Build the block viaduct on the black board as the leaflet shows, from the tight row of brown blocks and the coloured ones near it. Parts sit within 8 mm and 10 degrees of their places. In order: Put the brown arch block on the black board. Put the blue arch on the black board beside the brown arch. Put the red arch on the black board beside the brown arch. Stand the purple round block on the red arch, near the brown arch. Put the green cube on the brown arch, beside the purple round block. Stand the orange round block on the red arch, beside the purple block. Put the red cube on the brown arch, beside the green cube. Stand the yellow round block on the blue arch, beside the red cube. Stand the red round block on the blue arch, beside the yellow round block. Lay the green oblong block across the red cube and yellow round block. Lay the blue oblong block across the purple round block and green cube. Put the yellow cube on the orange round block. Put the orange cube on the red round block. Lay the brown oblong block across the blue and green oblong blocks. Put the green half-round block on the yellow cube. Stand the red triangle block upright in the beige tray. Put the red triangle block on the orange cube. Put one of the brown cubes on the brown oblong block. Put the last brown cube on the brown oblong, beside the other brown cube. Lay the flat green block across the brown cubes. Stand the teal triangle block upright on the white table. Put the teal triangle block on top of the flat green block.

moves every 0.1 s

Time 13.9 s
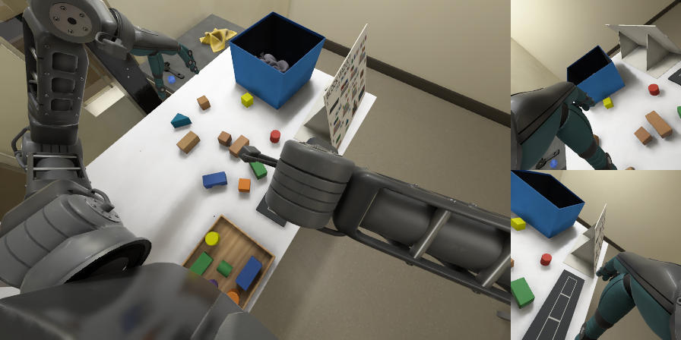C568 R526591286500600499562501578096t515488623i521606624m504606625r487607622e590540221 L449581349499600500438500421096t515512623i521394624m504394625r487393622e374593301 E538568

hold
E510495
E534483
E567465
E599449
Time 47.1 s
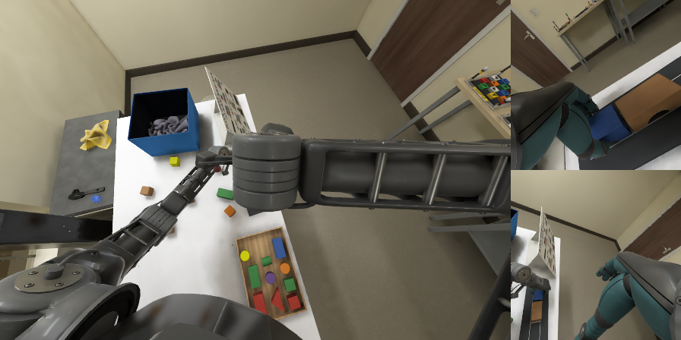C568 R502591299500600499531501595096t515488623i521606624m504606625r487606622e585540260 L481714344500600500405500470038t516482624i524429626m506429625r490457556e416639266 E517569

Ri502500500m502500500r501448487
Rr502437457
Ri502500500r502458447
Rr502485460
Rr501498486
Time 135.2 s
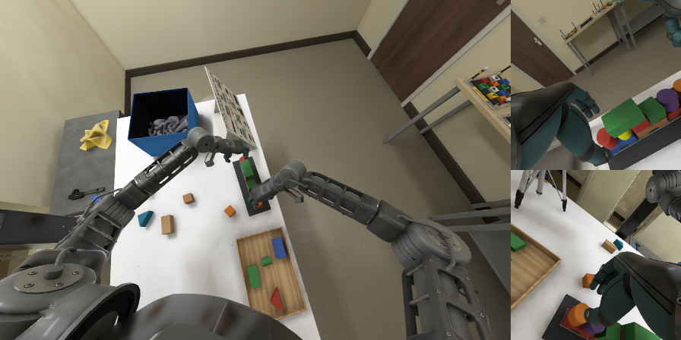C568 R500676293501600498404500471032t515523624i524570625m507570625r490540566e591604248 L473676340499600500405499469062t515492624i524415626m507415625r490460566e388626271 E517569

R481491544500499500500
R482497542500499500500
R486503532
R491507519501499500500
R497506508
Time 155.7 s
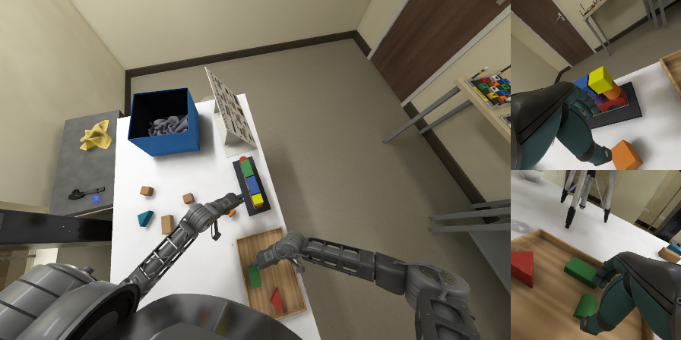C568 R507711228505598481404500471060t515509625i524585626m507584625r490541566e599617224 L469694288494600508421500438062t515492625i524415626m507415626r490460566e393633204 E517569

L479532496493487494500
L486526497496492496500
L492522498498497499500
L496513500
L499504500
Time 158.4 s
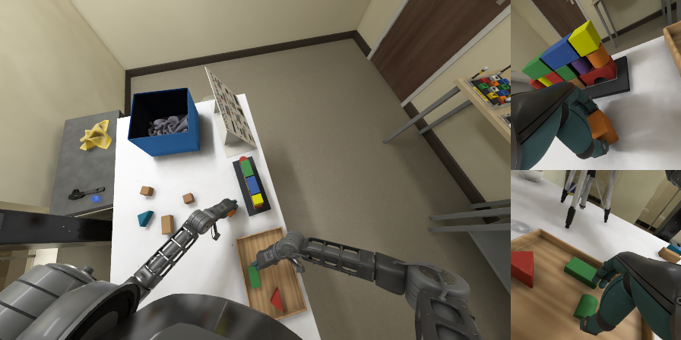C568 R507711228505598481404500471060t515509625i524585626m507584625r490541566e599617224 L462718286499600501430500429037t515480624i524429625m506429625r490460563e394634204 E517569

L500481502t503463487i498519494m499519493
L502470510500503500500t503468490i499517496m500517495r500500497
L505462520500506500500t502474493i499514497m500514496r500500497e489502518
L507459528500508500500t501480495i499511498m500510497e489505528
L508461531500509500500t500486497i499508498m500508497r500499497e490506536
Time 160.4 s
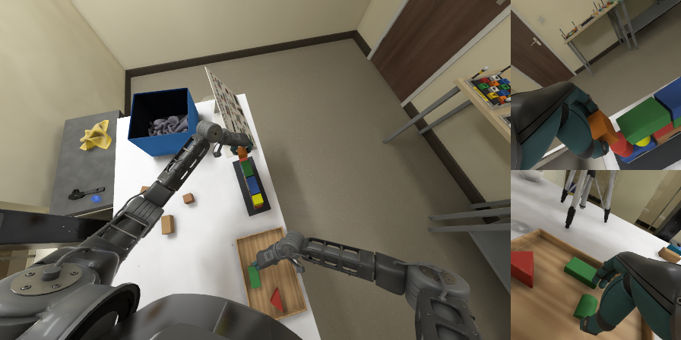C568 R507711228505598481404500471060t515509625i524585626m507584625r490541566e599617224 L479680350499600500405499470038t515482624i523429626m506429625r490457556e407634271 E517569

Lt502479496i499510498m500510497
Lt502475494i499511497m500511497
L500507500
L501516500
L501522500t502477495
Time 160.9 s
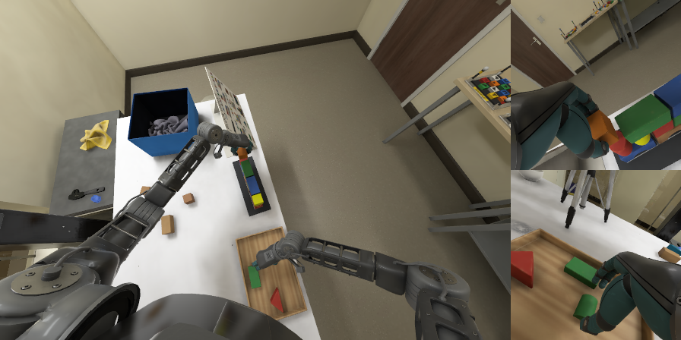C568 R507711228505598481404500471060t515509625i524585626m507584625r490541566e599617224 L479682350499600500405499470038t515481624i524429625m507429626r490457556e407634271 E517569

L501524500501499500500
L500520500
L500514499
L500509500
L501508499
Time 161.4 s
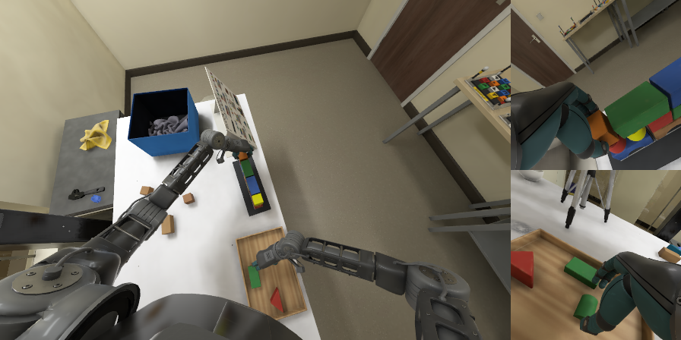C568 R507711228505598481404500471060t515509625i524585626m507584625r490541566e599617224 L479693350499600501405500469038t515481624i524429625m507429626r490457556e409635270 E517569

L501505499
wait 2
Lt501486498i499507499m500507498
Lt500498500i500501500m500501500
Lt500502500i500498500m500498500
Lt500503500i500496500m500496500
Lt500507500i500492500m500491500r500501502
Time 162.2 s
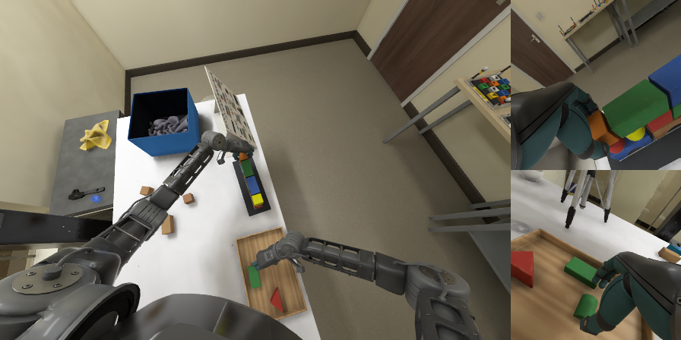C568 R507711228505598481404500471060t515509625i524585626m507584625r490541566e599617224 L479694350499600501405500469042t515484625i524427625m507427626r490457556e409636269 E517569

Lt500511500i500487500m500487500r500501505
Lt500507500i500490500m500490500r500503506
Lt500502500i500495500m499495500r500502506
Lr500501505
hold
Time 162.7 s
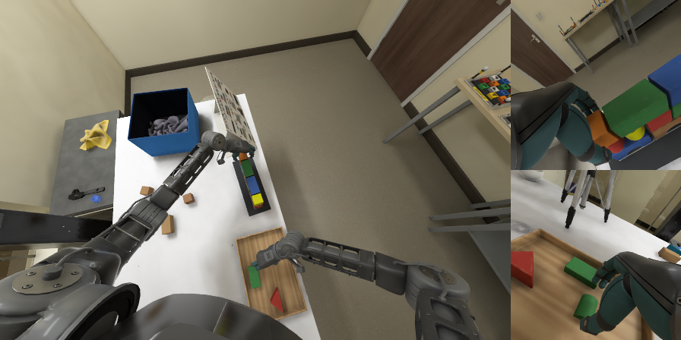C568 R507711228505598481404500471060t515509625i524585626m507584625r490541566e599617224 L479694350499600501405500469062t515492625i524415626m506415626r490460564e409636269 E517569

L500496500r500500502
L500487500
L499475499r500500501
L498462498
L491462492
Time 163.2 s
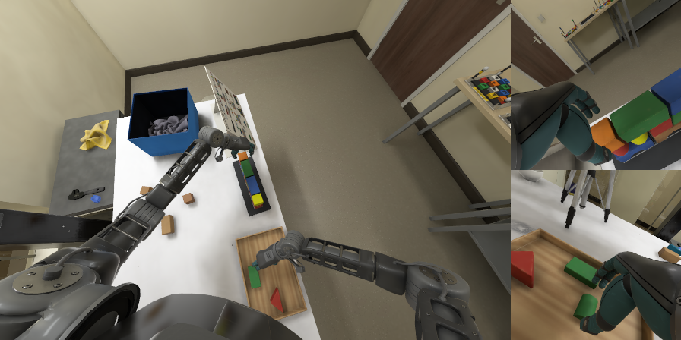C568 R507711228505598481404500471060t515509625i524585626m507584625r490541566e599617224 L479683349499600501405500469062t515491625i524415626m506415626r490460566e406635270 E517569

L477479480499501500500
L466498469
L461508466e466500466
L461511467500501500500
L462512468
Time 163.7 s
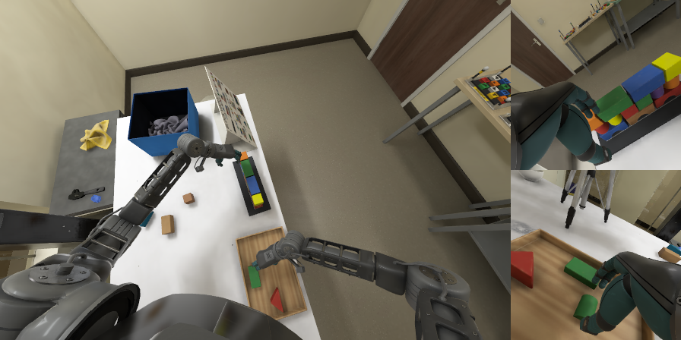C568 R507710228505598481404499471060t515509625i524585626m507584625r490541566e599617224 L462680335499600501404500470062t515491625i524415626m506415626r490460566e389634256 E517569

L462513468499501500500
L462513467499501500500
L462512467500501500500
L462512467500501500500e476484463
L462513468e480483464
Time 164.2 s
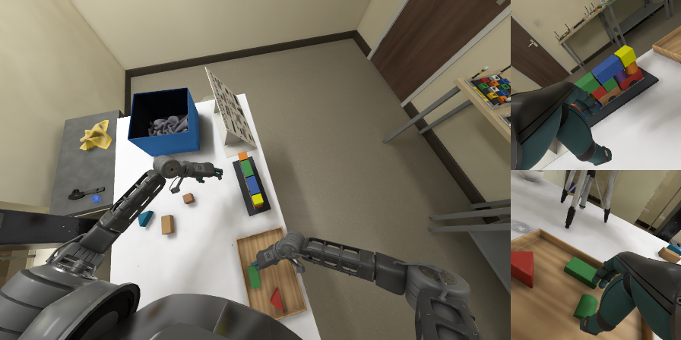C568 R507710228505598481404499471060t515509625i524585626m507584625r490541566e599617224 L441687317500600501404500472062t515491625i524415626m506415626r490460566e373626236 E517569

L462513468500501500500e482481465
L462513468e484480466
L462512467e486480467
L462512467499501500500e490481468
L462513467
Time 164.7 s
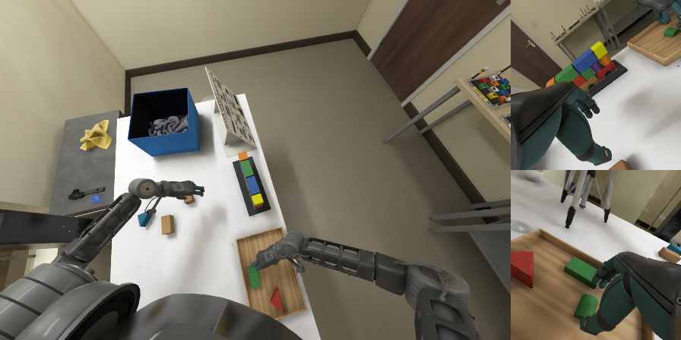C568 R507711227505598481404499471060t515509625i524585626m507584625r490541566e599617224 L420693299500600501403500474062t515491625i524415626m506415626r490460566e364616217 E517569

L462513468500501501500
L462513468
L462512468500501500500
L462512467500501500500
L463512468
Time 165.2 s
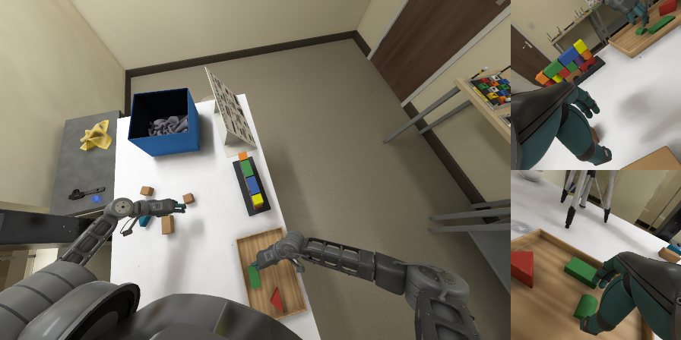C568 R507711228505598481404499471060t515509625i524585626m507584625r490541566e599617224 L398700281500600501403500476062t515491625i524415626m506415626r490460566e364607202 E517569

L466512471500501501500e509498480
L472513477e514506483
L483514485e511508492
L492512493
L496506498
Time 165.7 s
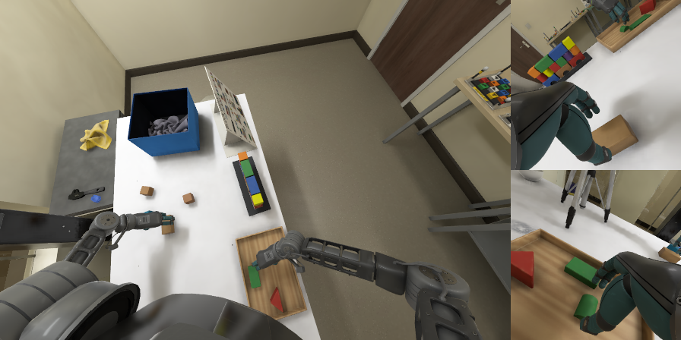C568 R507711228506598481404500471060t515509625i524585626m507584625r490541566e599617225 L386707270500600501403500477062t515491625i524415626m506415626r490460566e368608195 E517569

hold
hold
hold
L501507500
L501514500499501500500
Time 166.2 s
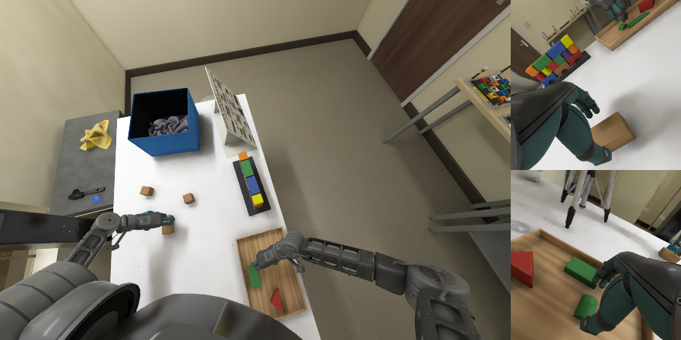C568 R507711227505598481404500471060t515509625i524585626m507584625r490541566e599617224 L386709270499600501403500477062t515491625i524415626m506415626r490460566e369609195 E517569

L501517500
L500517501
L500517500500501499500
L500514500
L501508500
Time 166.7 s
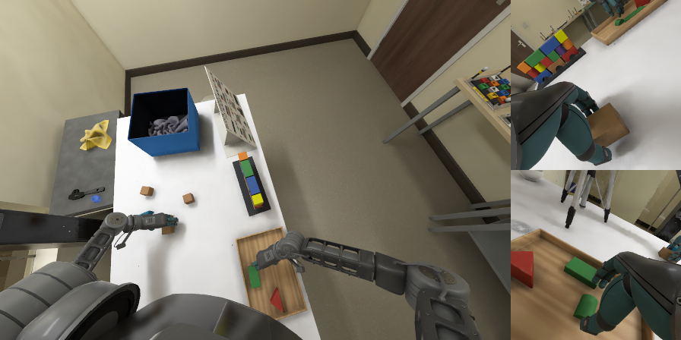C568 R507711228506598481404500471060t515509625i524585626m507584625r490541566e599617224 L386718270501600500402501478062t515491625i524415626m506415626r490460566e371614200 E517569

hold
hold
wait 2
Lt500495500i500506500m500506500
Lt500489500i500512500m500512500
Li500512500m500513500
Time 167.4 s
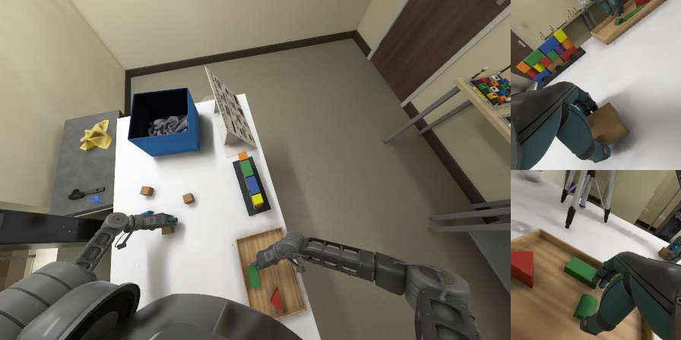C568 R507711228505598481404500471060t515509625i524585626m507584625r490541566e599617224 L386718270500600500402500478047t515485625i524423626m506423626r490460566e371615200 E517569

Lt500490500i500505500m500506500
Lt500496500i500504500m500505500
Lt501486497i499508498m500508497r500500499
Lt503470491i498517496m500516494r500500497
Lt504460484i498521493m500520491
L500498500t504462486i498519495m499518493r500500497
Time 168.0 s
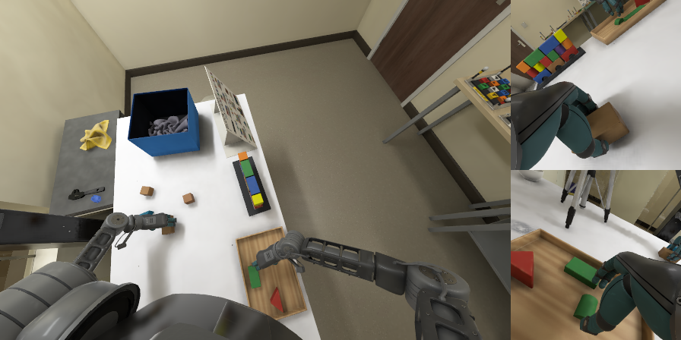C568 R507711228505598481404500471060t515509625i524585626m507584625r490541566e599617224 L386718270500600500402500478037t515480624i524428625m507428625r490460563e371615200 E517569

L501488501i498521495m499520493r500500497
L506478504t503465488i498519495m499519493
L519475511t502470491i498517496m500516495r500500497
L534476518499499500500t502477494i498513497m499513496r500500497
L543480523t501483496i499510498m499510497
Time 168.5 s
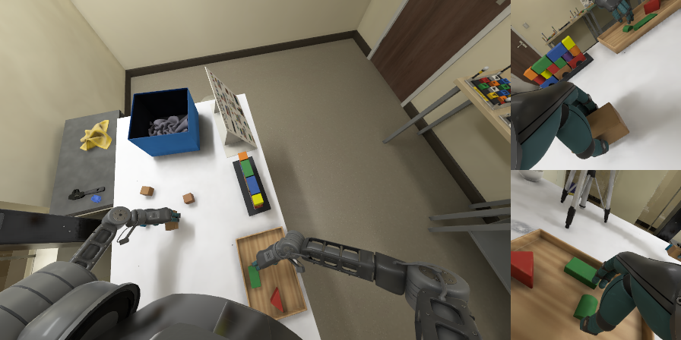C568 R507711228505598481404500471060t515509625i524585626m507584625r490541566e599617225 L397707276500600499403500478037t515480624i523428626m506428625r490460559e369611199 E517569

L545483524500499500500t501488498i499508499m500508498r500499497
L544484523t500490499i500507499m500506499
L544484523500499499500t501487498m500507498
L545484524500498499500t501481496i499508498m500508497r500498499
L545484524i499509498
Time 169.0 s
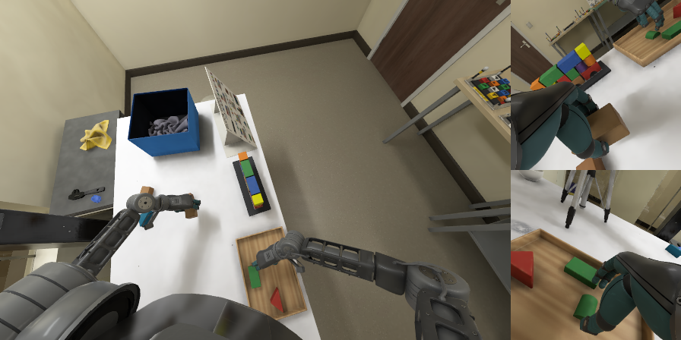C568 R507711228506598481404500471060t515509625i524585626m507584625r490541566e599617224 L421699289500600499403500475038t515482625i524429626m507429625r490458556e369617207 E517569

L545484523500499500500t502479496m500509498
L544484523500499500500t502476494i499511497m499511496e513521522
L544484524t502475494i499512497
L545484524500499499500t502476494
L545483523500498499500
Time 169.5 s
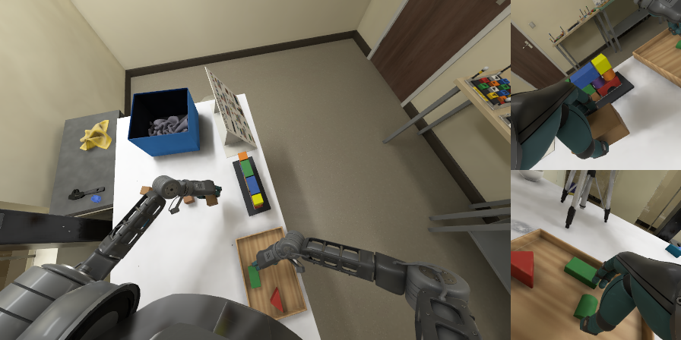C568 R507711228506598481404500471060t515509625i524585626m507584625r490541566e599617224 L446690301500600499404500473038t515481624i524429625m506429625r490457556e377628220 E517569

L545484523
L545484523e529521529
L545484524500499500500
L545484524
L544484523501499500500
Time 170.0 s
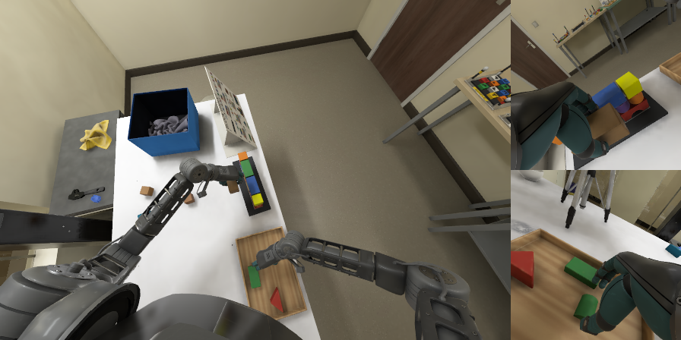C568 R507711228506598481404500471060t515509625i524585626m507584625r490541566e599617225 L471682314500600499404500471037t515481624i524429625m506429625r490457556e392639237 E517569

L542485522501498500500
L539487520
L530493516
L519499511
L509502504
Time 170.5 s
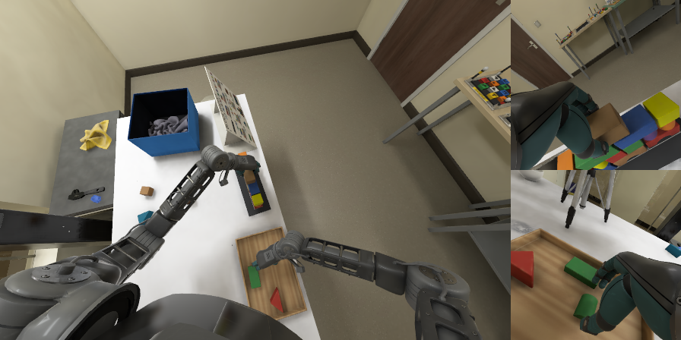C568 R507711228506598481404500471060t515509625i524585626m507584625r490541566e599617224 L487678323500600500405499469037t515481624i524429625m506429625r490457556e407642250 E517569

hold
L500500500
Lt503476494i498512497m500511497
L500501500
L501506500500499500500
L502511500e505502495
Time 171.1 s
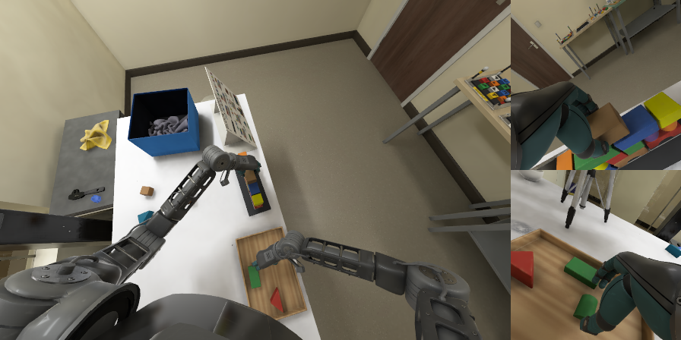C568 R507711228505598481404500471060t515509625i524585626m507584625r490541566e599617224 L488679323500600500405500469038t515481624i524429625m507429625r490457556e407642250 E517569

L501512500
L500509500
L499505500
L500501500
hold
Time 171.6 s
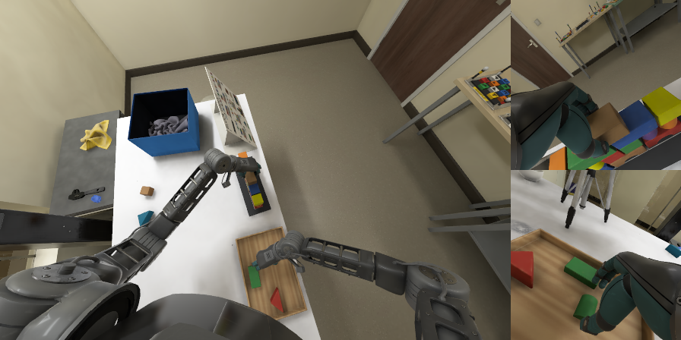C568 R507711227505598481404500471060t515509625i524585626m507584625r490541566e599617224 L488683323500600500405500469038t515481624i524429625m507429625r490457556e409643249 E517569

hold
Lt501488498i499506499m500506499
L500500500t499500500i500501500m500501500
Lt500502500i500498500m500498500
Lt500504500i500496500m500496500
Lt500509500i500488500m500488500r500501502
Lt500511500i500488500m500488500r500502506
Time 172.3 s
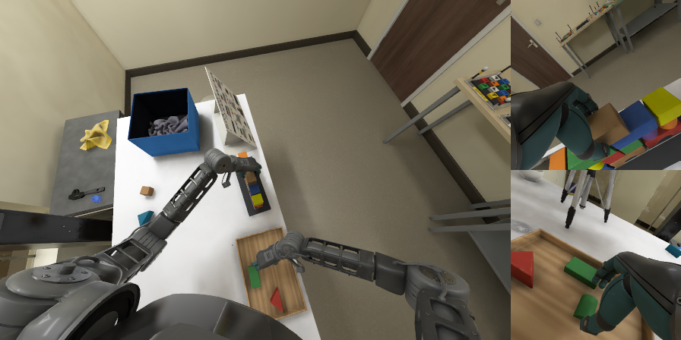C568 R507711228505598481404500471060t515509625i524585626m507584625r490541566e599617224 L488683322500600500405500469048t515486625i524423626m507423626r490457556e409643249 E517569

Lt500506500r500503507
Lt500501500i500497500r500502506
Lr500501504
Lr500500503
L500494500
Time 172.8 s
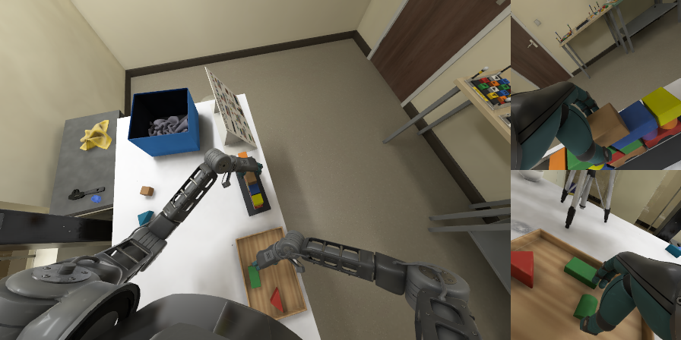C568 R507711228505598481404500471060t515509625i524585626m507584625r490541566e599617224 L488683322500600500405500469062t515492625i524415626m507415626r490460565e409643249 E517569

L500485500
L499472500m500501500
L496459498
L485461493
L469476487e478497487
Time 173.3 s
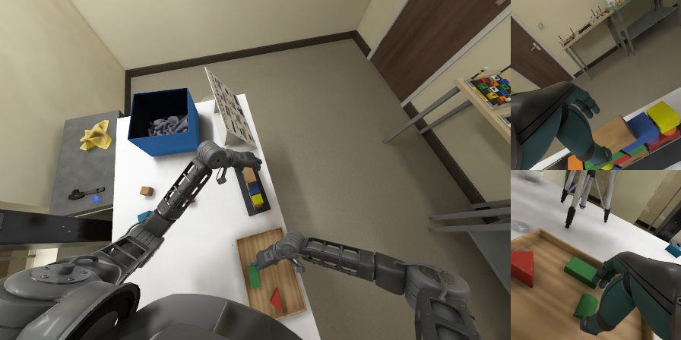C568 R507711228505598481404500471060t515509625i524585626m507584625r490541566e599617224 L485667321500600500405500468062t515492625i524415626m507415626r490460566e405641251 E517569

L458494482499500500500
L457507481
L462514484
L470516487
L474518489
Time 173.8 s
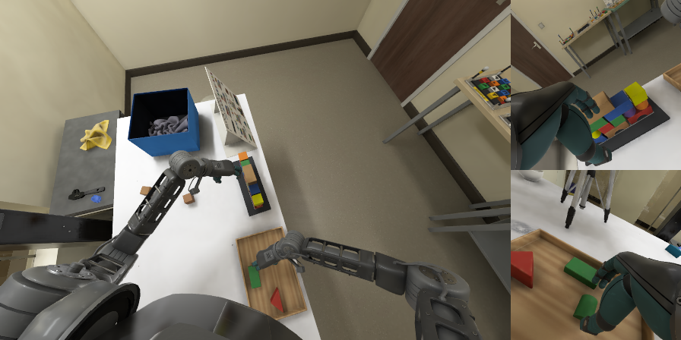C568 R507711228505598481404499471060t515509625i524585626m507584625r490541566e599617224 L464670313500600500405500468062t515492625i524415626m507415626r490460566e390638237 E517569

L475519490
L476520490
L477521490e491493479
L477521490e492493479
L477521490
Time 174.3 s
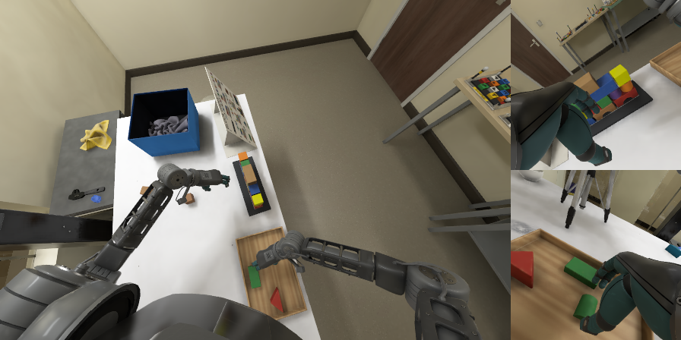C568 R507711228505598481404500471060t515509625i524585626m507584625r490541566e599617224 L452680308500600499405500469062t515492625i524415626m507415626r490460566e383633225 E517569

L476521490
L476521491
L477521491
L477521490
L480518491500499500500
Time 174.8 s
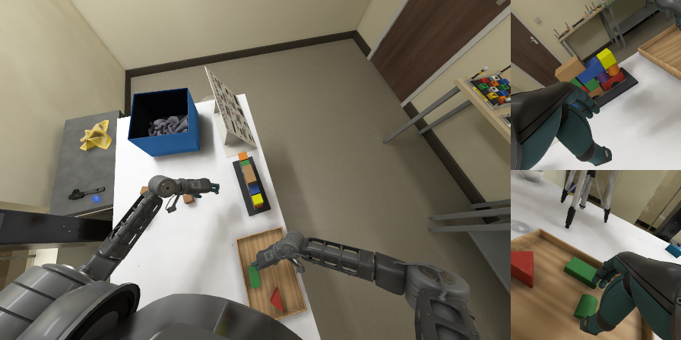C568 R507711228505598481404500471060t515509625i524585626m507584625r490541566e599617224 L438693302500600499405500469062t515492625i524415626m507415626r490460566e378629218 E517569

L485514494
L491508497
L497503498
hold
hold
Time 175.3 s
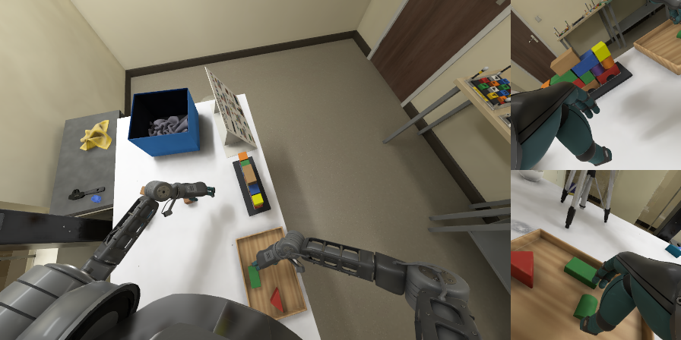C568 R507711228505598481404500471060t515509625i524585626m507584625r490541566e599617224 L434697300500600499405500468062t515492625i524415626m507415626r490460566e377627215 E517569

hold
Rt500504500i500496500m500496500
hold
Rt500500499i500501500m500499500
Rt500510499i499495500m500495499r500500499
R500503500t499500500i500499500m500499500r500500501
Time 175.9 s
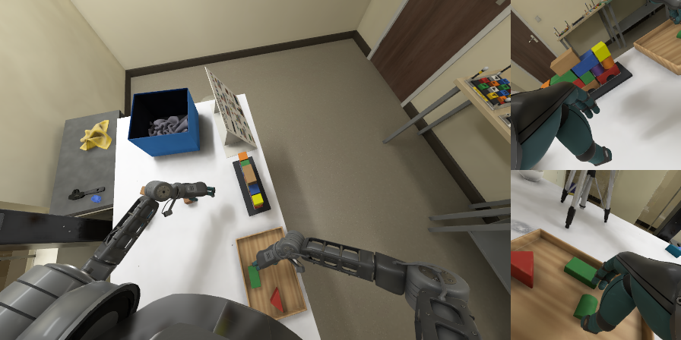C568 R507711228505598481404500471054t515513624i524582626m507581625r490541565e599617224 L434697300500600499405500468062t515492625i524415626m507415626r490460566e377628215 E517569

R500508500t500510499i500493499m500494499r500500499
R500512500t500497500i500501499m500502500r500500501
R500514500500501500500i500501500e494504503
R501514501e494504503
R501512501500500499500
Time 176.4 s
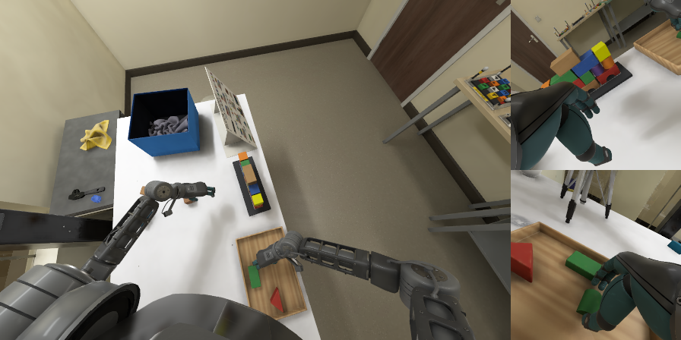C568 R507717228506598480404500471051t515514624i524580625m507580625r490541566e596619225 L434697300500600499405500468062t515492625i524415626m507415626r490460566e377628215 E517569

R500508500
hold
hold
hold
Rt500505501i500495500m500490501
hold
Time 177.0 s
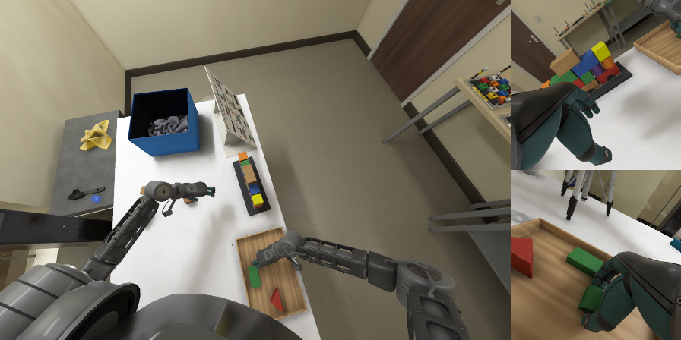C568 R507719228506598480404500471051t515514624i524580626m507580625r490541566e595620225 L434697300500600499405500468062t515492625i524415626m507415626r490460566e377628215 E517569

Rt500505500i500495500m500495500
Rt500505500i500495500m499496500
Rt500502500i500499500m499498500
Rt501517496i499492498m499489497r500500498
Rt503534490i498485496m499482494r500500497
